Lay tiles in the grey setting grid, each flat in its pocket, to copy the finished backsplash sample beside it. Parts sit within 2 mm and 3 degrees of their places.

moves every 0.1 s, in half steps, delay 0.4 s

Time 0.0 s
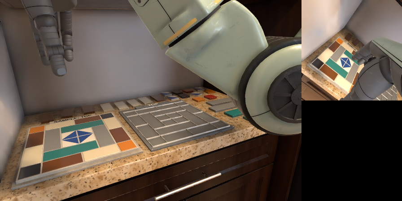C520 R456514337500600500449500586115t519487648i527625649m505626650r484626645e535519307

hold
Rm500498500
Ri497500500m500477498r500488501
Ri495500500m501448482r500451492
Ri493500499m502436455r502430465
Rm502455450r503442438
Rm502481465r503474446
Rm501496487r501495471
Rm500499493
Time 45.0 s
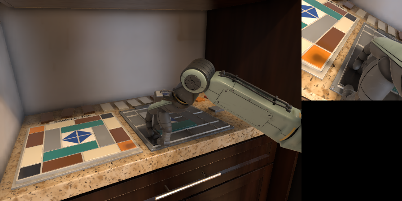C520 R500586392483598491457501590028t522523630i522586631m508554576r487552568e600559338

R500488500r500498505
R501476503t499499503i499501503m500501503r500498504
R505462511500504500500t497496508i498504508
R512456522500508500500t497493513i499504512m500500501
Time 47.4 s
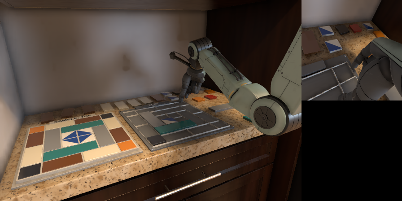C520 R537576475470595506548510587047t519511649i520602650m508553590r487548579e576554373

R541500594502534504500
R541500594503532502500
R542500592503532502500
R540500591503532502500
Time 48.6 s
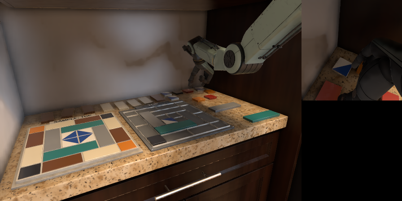C520 R564576534473592528591515538047t519511649i520602650m508553590r487548579e573521420

hold
R498500499
hold
R499502502
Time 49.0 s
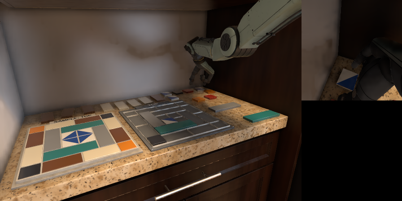C520 R567577541475592531594515531047t519511649i520602650m508553590r487548579e572513426

R503508502
R505514503
R504522501
R500526500
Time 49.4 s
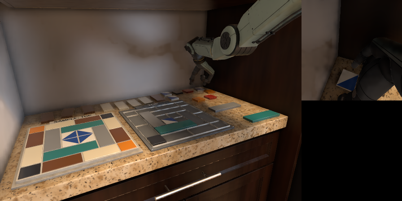C520 R567577541475592531594515531047t519511649i520602650m508553590r487548579e572512426

R498518499
R497508501
R497504498
R491500496
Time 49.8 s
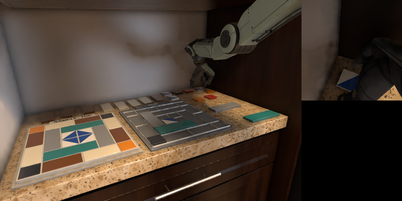C520 R568581541475592531594515531047t519511649i520602650m508553590r487548579e572511427

R486500496
R484500495
R486500496
R492500497
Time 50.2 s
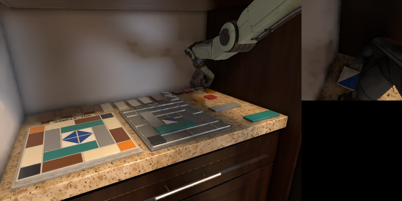C520 R567583541475592531594515531047t519511649i520602650m508553590r487548579e572510427

R496500499
R500498500
R502492501
R504488501501500498500
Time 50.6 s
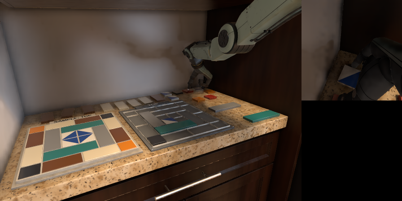C520 R564583540475592531594515531048t519511649i520602650m508553590r487548579e570511427

R505488503505500496500
R503492502509502494500t500501498i500498496
R501498506515502491500t500505492i500494491
R503502507519500489500t501509484i501492486
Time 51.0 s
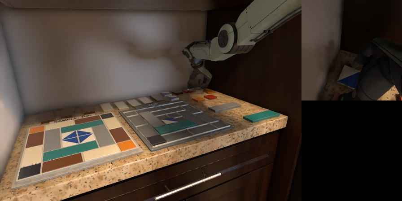C520 R564582540475592531594515531047t519511649i520602650m508553590r487548579e570512426

R503500507517500489500t502508484i501496492
R501500506512502493500t501504490i501497492
R501500503t501502496i501497494
R500500500501500498500i501498496
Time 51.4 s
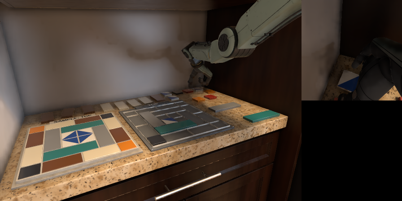C520 R565580541481590539595507531040t520515644i520596643m508553590r487548579e570517423

Rt500500499i500500499
hold
R501506498
R503526499
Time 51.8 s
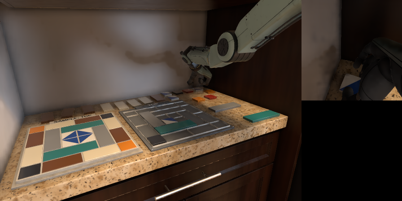C520 R566580543485588546595500531030t522522631i522590632m508553590r487548579e569517422

R503538499
R502532501
R501518503t501502499i501498499
R500510500t501505499i501495499
